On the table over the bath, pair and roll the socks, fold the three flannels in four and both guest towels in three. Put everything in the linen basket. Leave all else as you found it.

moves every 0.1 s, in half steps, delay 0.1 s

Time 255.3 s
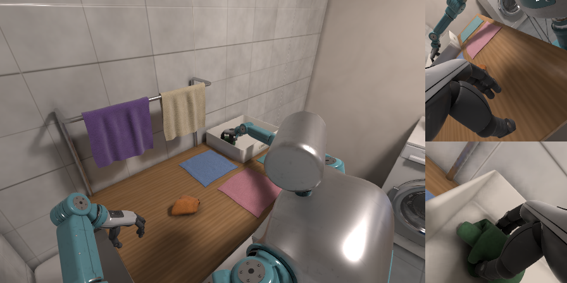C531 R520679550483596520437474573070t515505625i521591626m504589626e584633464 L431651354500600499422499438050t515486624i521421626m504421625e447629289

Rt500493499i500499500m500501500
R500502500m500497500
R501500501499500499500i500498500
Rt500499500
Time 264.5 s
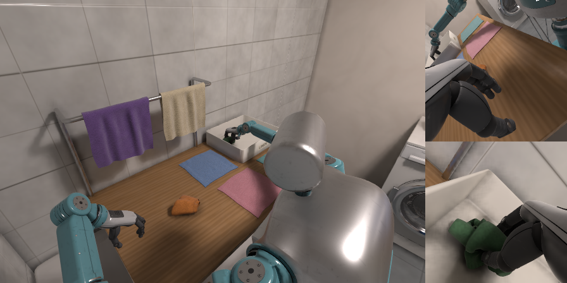C531 R524673550482596521437473573016t515529624i521559625m504560626e591631466 L431651354500600499422499438050t515486624i521421626m504421625e447629289

R506412495500496500500e521460511
R508412491499492499500
R514414482497490497500
R517416474496488498500
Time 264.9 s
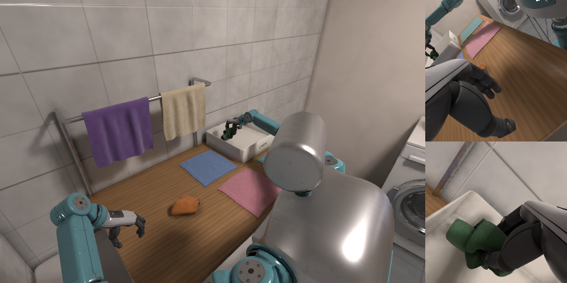C531 R526655549482596520434473571015t515529624i521559625m504560626e596623467 L431651354500600499422499438050t515486624i521421626m504421625e447629289

R525420465497488500500
R527436452499486499500
R525462435499480499500
R519486422499476499500
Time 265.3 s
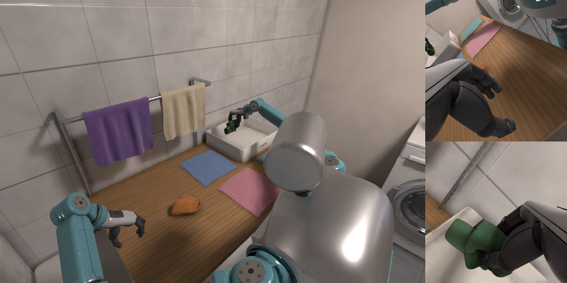C531 R531640540481597517427475564015t515529624i521559625m504560626e607620467 L431651354500600499422500438050t515486624i521421626m504421625e447629289

R508498413497476500500
R499500409497478500500e557498489
R494502409497480500500
R488502409497482500500
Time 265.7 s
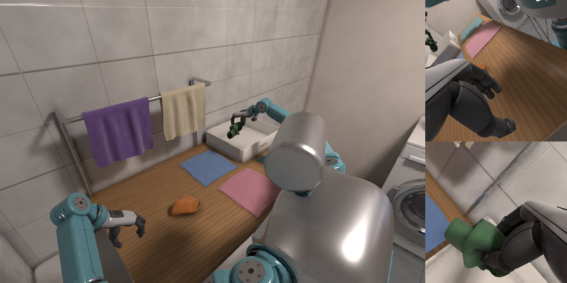C531 R532638521479597514418475551015t516529624i521559625m504560626e620620465 L431651354500600499422500438050t515486624i521421626m504421625e447629289

R485502409497482500500
R484502410499484501500
R485502411500484500500
R482502411499484499500
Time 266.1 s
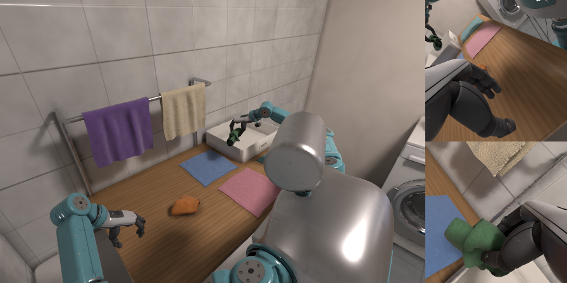C531 R529639502478597511412475541015t516529624i521559625m504560626e626620463 L431651354500600499422500438050t515486624i521421626m504421625e447629289

R481500413497482500500
R481500413499482501500
R481500413499480501500
R481502413499474501500
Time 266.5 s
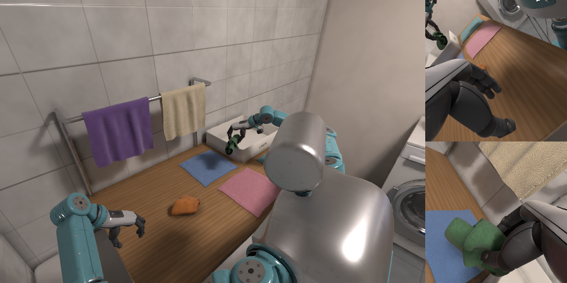C531 R525639483477597508408475530015t516529624i521559625m504560626e627621463 L431651354500600499422499438050t515486624i521421626m504421625e447629289

R479506414499470501500
R481510415499466501500e494500503
R478512415498466504500
R478514415498466504500
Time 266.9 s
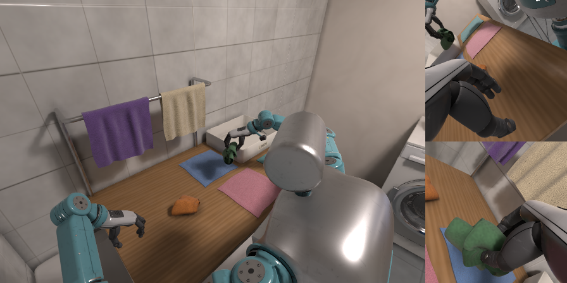C531 R521640464475597502404474509015t516529624i521559625m504559626e625621463 L431651354500600499422499438050t515486624i521421626m504421625e447629289

R476522417499466501500
R475522418500466503500m500497499
R475524418498466504500
R475524421498466504500
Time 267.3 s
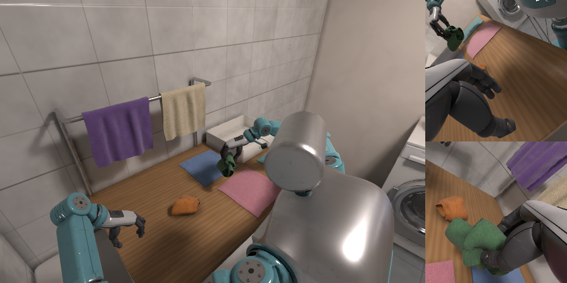C531 R515645446473596495405472485015t516530624i521559625m504559625e618625465 L431651354500600499422499438050t515486624i521421626m504421625e447629289

R473526419499466501500
R473526419499468501500e450520507
R473526419500468503500e445520504
R472524421498468504500e442524501
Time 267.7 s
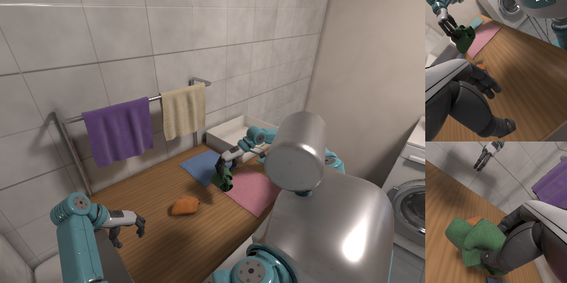C531 R509650428473596488412471462014t517530624i521559625m504559625e607630466 L431651354500600499422499438050t515486624i521421626m504421625e447629289

R471522419498468504500
R471520419498470504500
R472516418497472503500
R471514416497476503500
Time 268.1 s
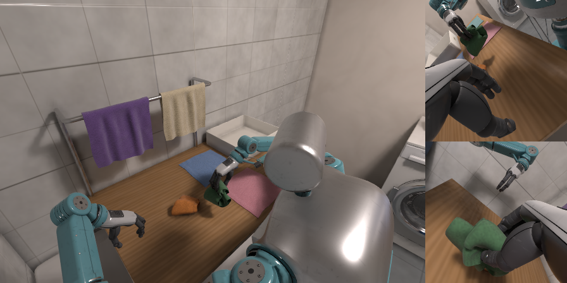C531 R503655410474595481424468443014t517530624i521559625m504559625e593635465 L431651354500600499422499438050t515486624i521421626m504421625e447629289

R469514418497478503500
R468514419497478503500
R468516419497476503500
R470520422497474503500e432516469
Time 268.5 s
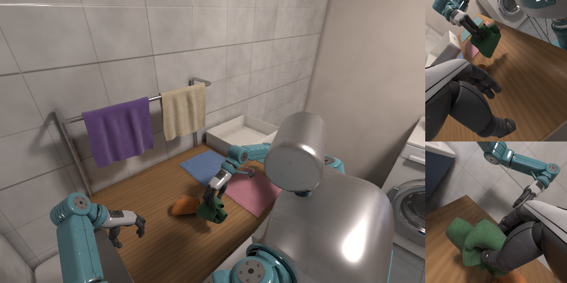C531 R496658392477594475435466432014t517530624i521559625m504559625e577640460 L431651354500600499422499438050t515486624i521421626m504421625e447629289

R474528435496470504500e444520470
R481540452494472505500
R490564477494484505500
R500574503494494505500
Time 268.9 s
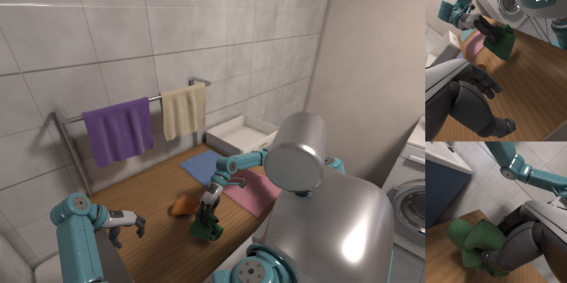C531 R491665380480592467451462422014t517530624i521559625m504559625e569647454 L431651354500600499422499438050t515486624i521421626m504421625e447629289

R513566523494498505500
R518550532494500505500
R517532531
R513518523497500500500
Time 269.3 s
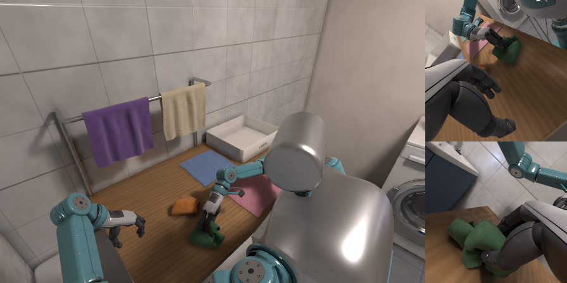C531 R494678384477590463453457423014t517530624i521559625m504559625e578654454 L431651354500600499422499438050t515486624i521421626m504421625e447629289

hold
R503502503500500500500
hold
hold
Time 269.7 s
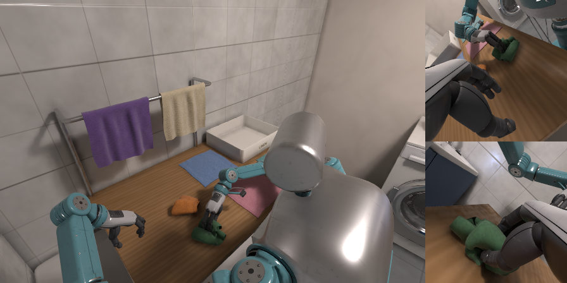C531 R495679386477590462453456423014t517530624i521559625m504559625e579655454 L431651354500600499422499438050t515486624i521421626m504421625e447629289

hold
R499500501501500499500t499505499i500497499m500499499
R499498501t498495501i501508501m500510501
R500498500504500499500t498481501i501523501m500522501
Rt499476500i500528500m500524500
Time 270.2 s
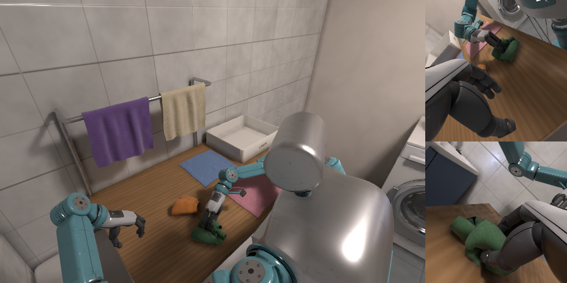C531 R495679386478590463453457423023t516527625i521564626m504565626e579654454 L431651354500600499422499438050t515486624i521421626m504421625e447629289

R499498499501500499500t500480499i500523498m500519499
R499498499503500497500t500490499i500510499m500511499
Rt500493499
R500500500501500499500i500499500
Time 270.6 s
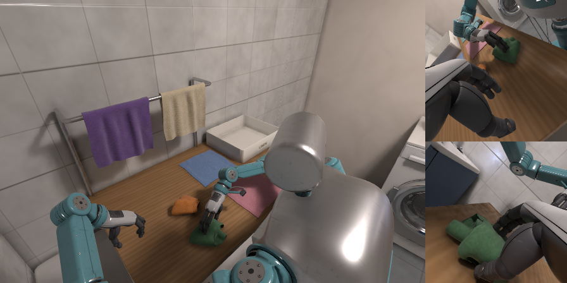C531 R495679386479591466452460422068t515506625i521590625m504589625e578653454 L431651354500600499422499438050t515486624i521421626m504421625e447629289

R500498500501500499500t500495500
R500498500503500497500t500496500
Rt500499500
R499498499503500500500t500502500
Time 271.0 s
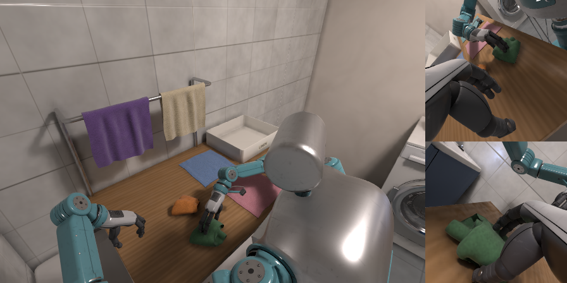C531 R495679386480592467452461421073t515502624i521589625m504589625e577652455 L431651354500600499422499438050t515486624i521421626m504421625e447629289

R499498499504500499500
Rt500502500
R500498500501500499500
R500498500501500499500
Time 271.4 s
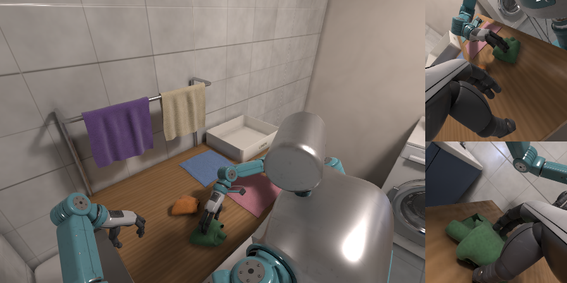C531 R495678386481593469452463421071t515504624i521589625m504589625e576651455 L431651354500600499422499438050t515486624i521421626m504421625e447629289

R500498500503500497500
R500498500
hold
hold
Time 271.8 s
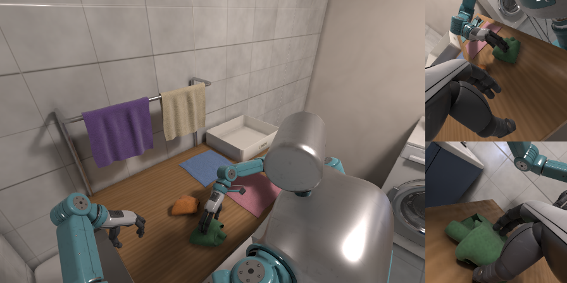C531 R495678386482594470451465420070t515504624i521589625m504589625e575651455 L431651354500600499422499438050t515486624i521421626m504421625e447629289

R500488500504500499500
R500476500506500497500
R501464501507500496500
R504458504509500495500e485460511
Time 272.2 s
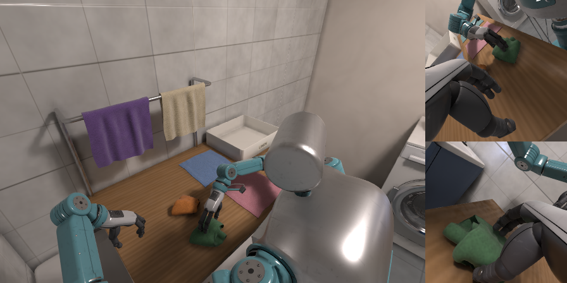C531 R495675386483595473451468419070t515504624i521589625m504589625e573647456 L431651354500600499422499438050t515486624i521421626m504421625e447629289

R509458513510504493500
R514464522512510492500
R519476534509512492500
R523486541507512493500
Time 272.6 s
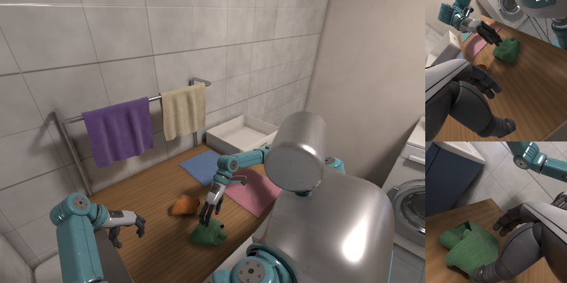C531 R498666390487597481445477419070t515504624i521589625m504590625e574639459 L431651354500600499422499438050t515486624i521421626m504421625e447629289

R525492540504512496500
R521496532503510497500
R516498524503506497500
R510500518
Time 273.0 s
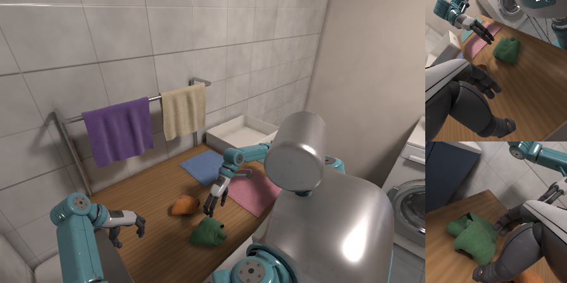C531 R502665398488598485438481423070t515504624i521589625m504590625e581637462 L431651354500600499422500438050t515486624i521421626m504421625e447629289

R507500510501502499500
hold
hold
hold
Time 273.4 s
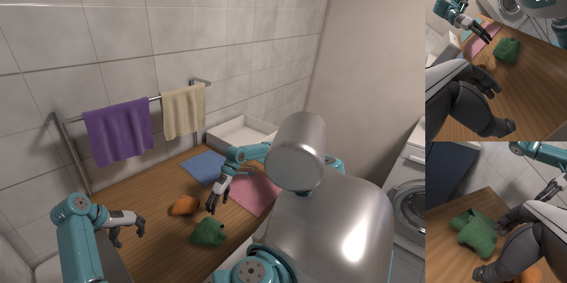C531 R504665400489598487437483424070t515504624i521589625m504590625e582636463 L431651354500600499422499438050t515486624i521421626m504421625e447629289

R505498509t500506500i500494500m500494500 L514500506t500498500i500501500
R510494518500502500500t500512500i500489500m500489500 L529500512500496500500t500494500i500504500m500502500
R517490528500504500500t500512500i500488500m500488500 L544500519500494503500t500498500i500501500m500501500
R522488534501506499500t500501500i500499500m500499500 L554502524498492504500t500495500i500503500m500502500
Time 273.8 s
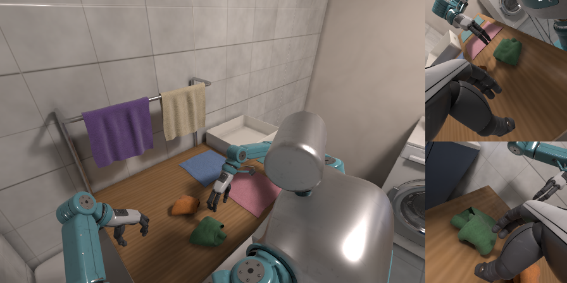C531 R506664403489598487436483425050t515514624i521579625m504580625e585636464 L436651356499600499423499436045t515482624i521423626m504422625e448630288

R525488537501506499500t500505500i500497500m500499500 L559504527497492503500t500501500i500501500
R523488538501506499500t500503500i500496500m500496500 L562504528497492500500t500501500
R522488537501506499500 L562504530499490501500
R521488535501506499500i500499500m500499500 L563506532499490501500
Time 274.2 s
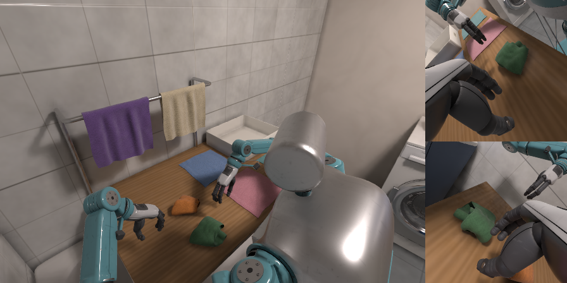C531 R511661411489599488433484428043t515517624i521575625m504576625e594633465 L449652362497600497428495431044t515483624i521424626m504423625e448632288

R519490534501506499500t500506499i500496499m500499499 L563508532499492501500
R517492533501508499500t500501500i500499500m500499500e529482506 L563508532499492501500
R515492532503508497500t500503500i500497500m500497500 L562506533497492503500
R514492531503506497500t500499500i500501500m500499500 L562506533497492503500
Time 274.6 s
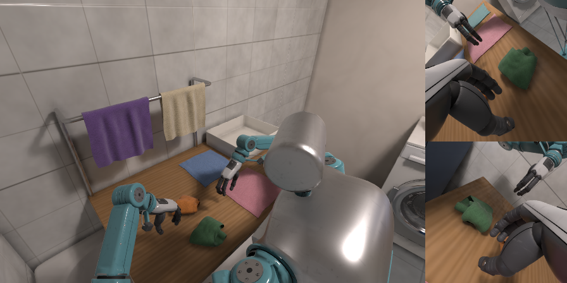C531 R515659419489599490429486431039t515520624i521573625m504575625e600630466 L463653369495600494433492426044t515483624i521424626m504423625e447634292

R513492529500506497500 L562508533497492503500e498500531
R513494526500506497500i500502500 L561510532497494503500
R511494528501506499500 L560510535497496503500
R508496527503506497500 L560512535497496503500
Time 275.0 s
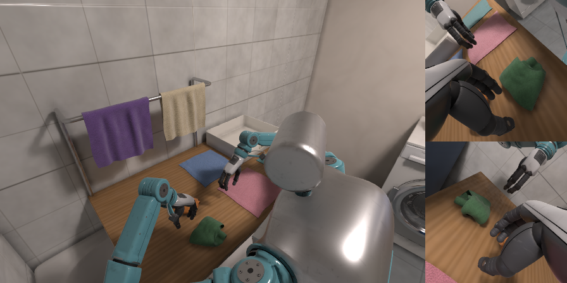C531 R517658425490599491426487434040t515519624i521574625m504574625e605628466 L476655376493599491436489424044t515483624i521424626m504423625e447634301

R507494526503506497500 L559514536497496503500
R507494523501506499500 L558516534497496503500
R507496523501508499500 L558518534497496503500
R506498522503508497500 L556522536496496504500
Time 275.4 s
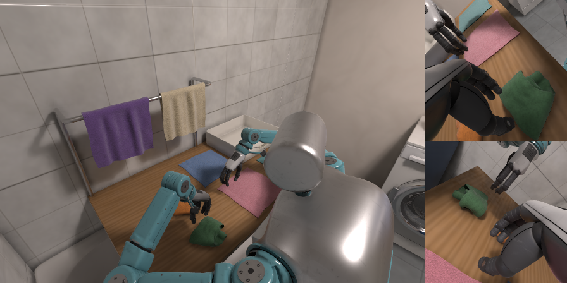C531 R519657430492599493422489438040t515519624i521574625m504574625e608627466 L489659383491599488439485422044t515483624i521424626m504423625e449636313

R505498517503506497500 L553530536496496504500
R504498513501504499500 L549536534496496504500
R504498510 L541546531496496504500
R504500507 L530554524497496503500
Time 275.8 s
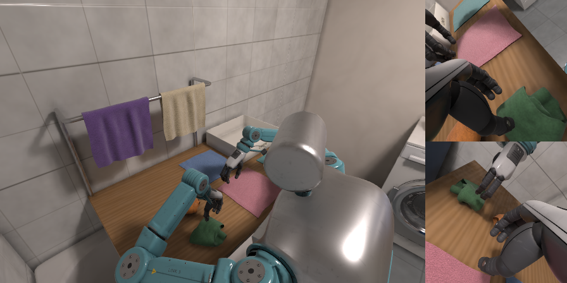C531 R520656433492600495420491440040t515519624i521574625m504574625e609627466 L499667391488598484442480421044t515483624i521424626m504423625e452639324

R503500506 L516556512
R501500504 L504550502500500500500
R500500503 L497540497
L496528496
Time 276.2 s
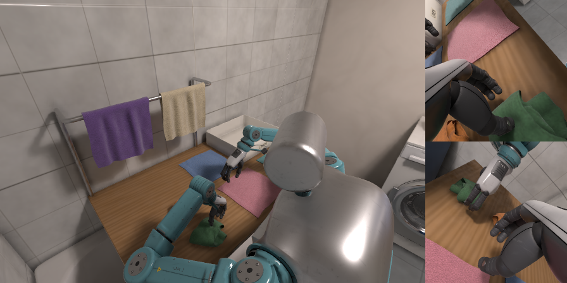C531 R520656434493600495420491440040t515519624i521574625m504574625e610627466 L501677392488598483443479421044t515483624i521424626m504423625e454644324

L497514497
R500500500
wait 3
L499500499t500495500i500506500m500505500
L497500497
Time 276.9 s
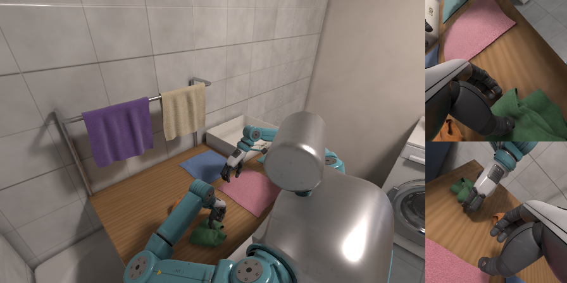C531 R520656434493600495420491440040t515519624i521574625m504574625e610627466 L501679391488598483443479421044t515483624i521424626m504424625e454645323

L497502497i500506500m500505500
L497502497t500496500i500506500m500505500
L497500497t500496500i500506500m500505500
L497500497t500496500i500506500m500505500
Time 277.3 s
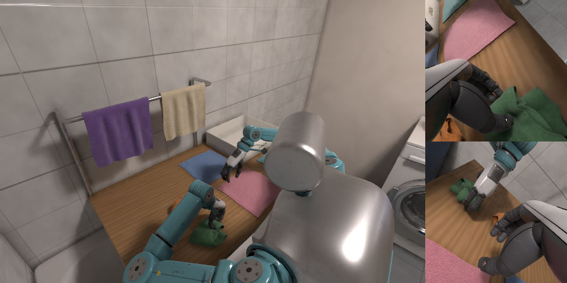C531 R520656434493600495420491440040t515519624i521574625m504574625e610627466 L500679391488598483443479421031t515477624i521433626m504431625e454645322

L497500497t500495500i500506500m500505500
L499500496t500495500i500506500m500505500
L499500496t500495500i500506500m500505500
L497502497t500495500i500507500m500505500
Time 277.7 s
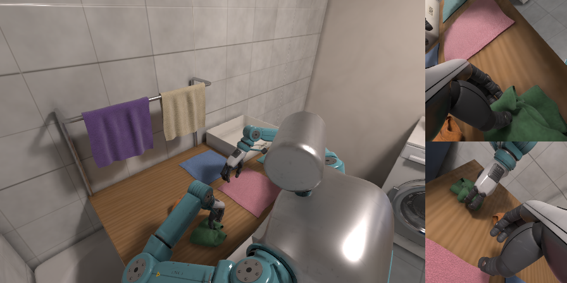C531 R520656434493600495420491440040t515519624i521574625m504574625e610627466 L500679390488598483443479421019t515473625i521440626m504437625e454645321

L497502497t500494500i500507500m500505500
L497502497t500494500i500508499m500506500
L497500497t500493499i500509498m500506499
L497500497t500491499m500506499
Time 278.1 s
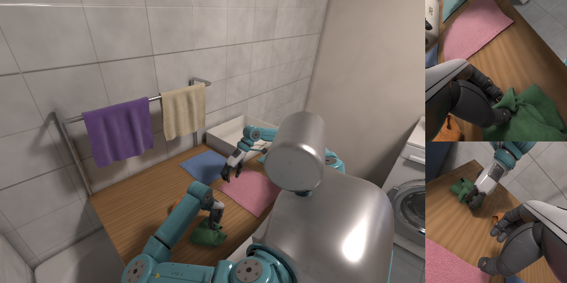C531 R520656434493600495420491440040t515519624i521574625m504574625e610627466 L499679389488598483443479421010t515470625i522446626m504443626e454645321

L496502496t500496499i499504499m500506500
Li499502499m500506500
Lm501507499
Lt500492498i500505498m501503498
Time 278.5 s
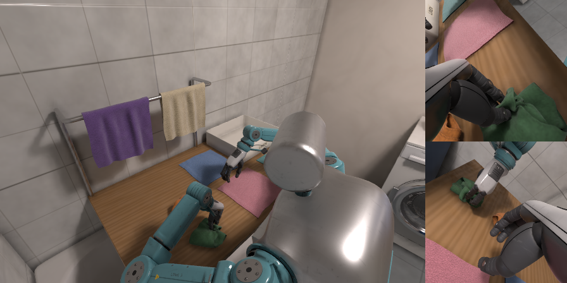C531 R520656434493600495420491440040t515519624i521574625m504574625e610627466 L499679389488598483443479421008t516471626i521449626m503447627e453645320

Lt500486497i499506498m501503498
Lt500482495i499507497m500504497
hold
hold
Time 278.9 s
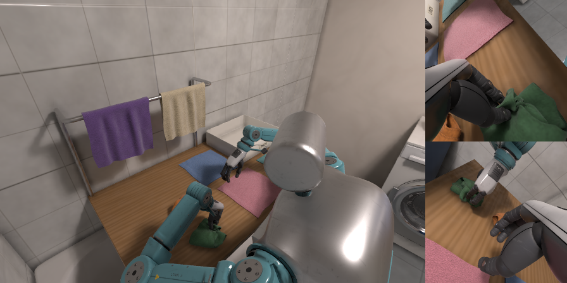C531 R520656434493600495420491440040t515519624i521574625m504574625e610627466 L499679389488598483443479421006t516469625i521449626m504448626e453645320

hold
L499492499501500499500t500485496
L499482499504500496500
L497472497509500495500
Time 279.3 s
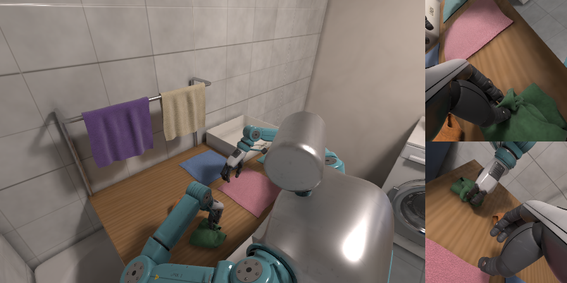C531 R520656434493600495420491440040t515519624i521574625m504574625e610627466 L498677389489598484443481420005t516468625i521448626m504448626e453645319

L497464497512500492500
L496460496513498491500
L495460491515498489500e489488470
L491462487513498491500
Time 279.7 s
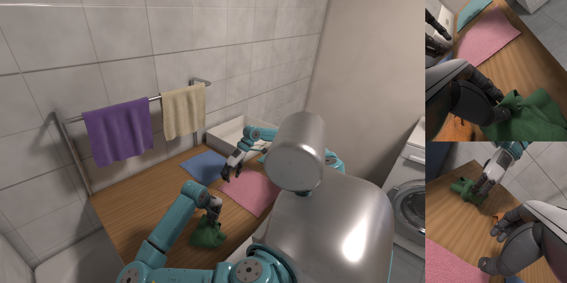C531 R520656434493600495420491440040t515519624i521574625m504574625e610627466 L498669388495600494443492418005t516468625i521448626m504448626e451643314

L488464481513498491500
L484466476513498491500
L482470473513496491500
L482472473510496491500
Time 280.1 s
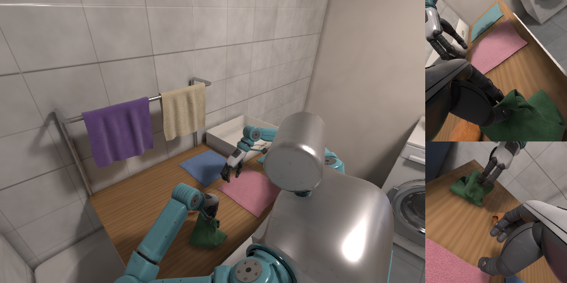C531 R520656434492600495420491440040t515519624i521574625m504574625e610627466 L495662384502600504444504417005t515468625i521448626m504448626e449641303

L480474472510498491500
L479478471510498493500
L479480468509498495500
L478482466506498495500
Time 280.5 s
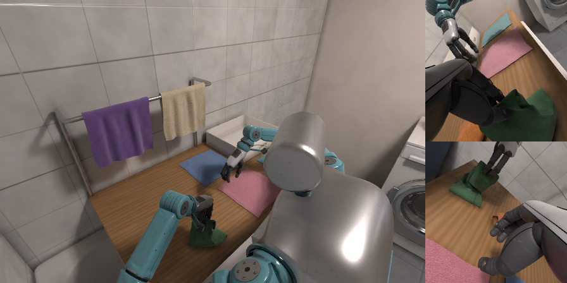C531 R520656434493600495420491440040t515519624i521574625m504574625e610627466 L491657377507599512446513417005t515468625i521448626m504448626e449640291

L476484468506498495500
L479490471506498495500
L482492473506498497500
L487494479504498499500
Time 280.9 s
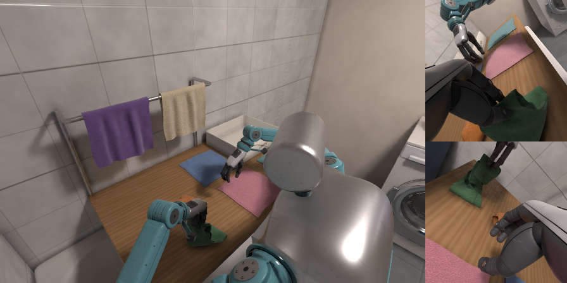C531 R520656434493600495420491440040t515519624i521574625m504574625e610627466 L486654371510598516448519417005t515468625i521448626m504448626e451638280

L491498487
L495500494500500497500
hold
hold
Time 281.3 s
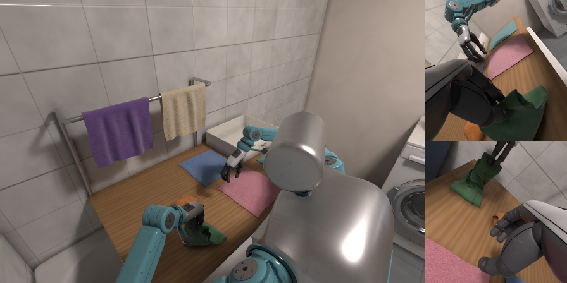C531 R520656434493600495420491440040t515519624i521574625m504574625e610627466 L485654369511598517449520417005t515468625i521448626m504448626e452637277

hold
hold
L492502491
L483504481499504501500
L473510470499506501500
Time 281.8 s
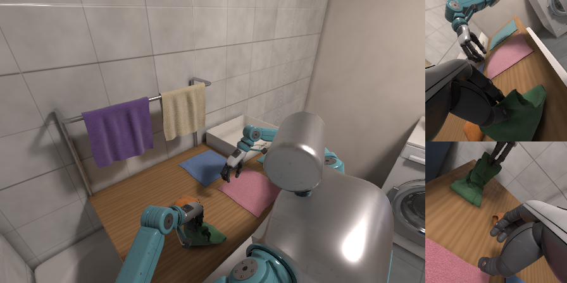C531 R520656434493600495420491440040t515519624i521574625m504574625e610627466 L483654367511598517448520417005t515468625i521448626m504448626e453636275

L467514466497506503500
L462520464497508503500
L462524464496508504500
L462530464494508503500
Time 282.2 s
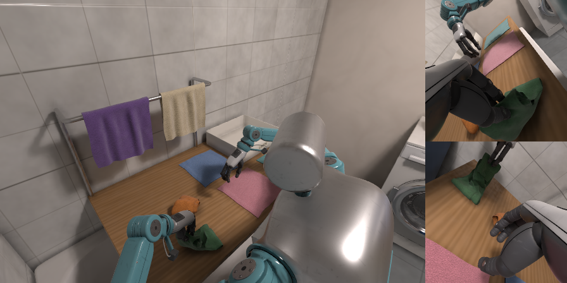C531 R520656434493600495420491440040t515519624i521574625m504574625e610627466 L476658360510599514443517420005t515468625i521448626m504448626e456634267

L465536467494508503500
L469540471494506505500
L472544472494506505500
L473546473494506505500
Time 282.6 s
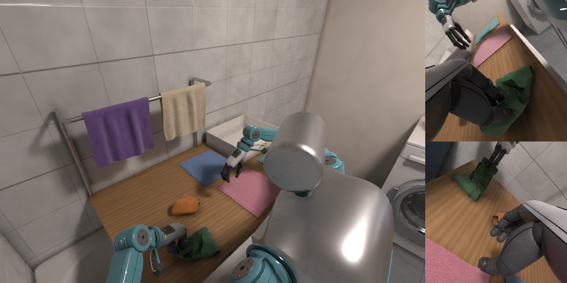C531 R520656434493600495420491440040t515519624i521574625m504574625e610627466 L469667353507599510438512422005t516468625i521448626m504448626e458633262

L476548476493506504500
L479544479494506503500
L484540482497506503500
L489530488497504503500
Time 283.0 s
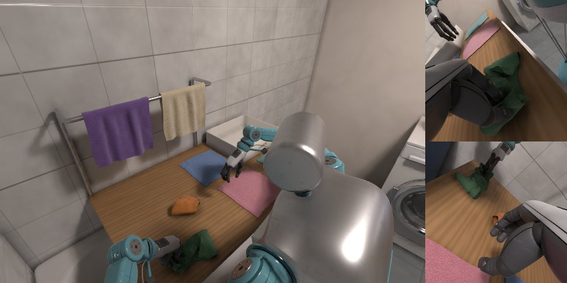C531 R520656434493600495420491440040t515519624i521574625m504574625e610627466 L464676348506600506435508425005t516468625i521448626m504448626e459633260

L492520494497502503500
L497512497
Lt500486496
L500500500
